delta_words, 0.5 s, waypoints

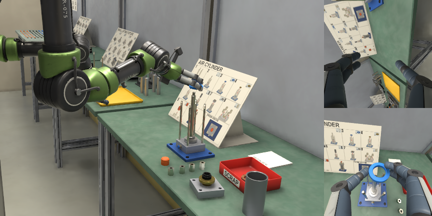R 125 312 1285, 80 47 37, 49 -16 -85, 37, tips 0 -27 145, 12 22 145, -12 32 147. L -168 381 1392, 67 56 48, -64 77 1, 80, tips 0 49 145, 12 -47 147, -12 -48 147. Base. Camera 569, 1 30 95, 100 -4 0

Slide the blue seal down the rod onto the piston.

R left 4 down 129 away 6 tipaway 6 cw 3 tipleft 3 close 15t500507499i500500500m500489498 L right 0 tipaway 0 open 1t500500500i500500500m500500500
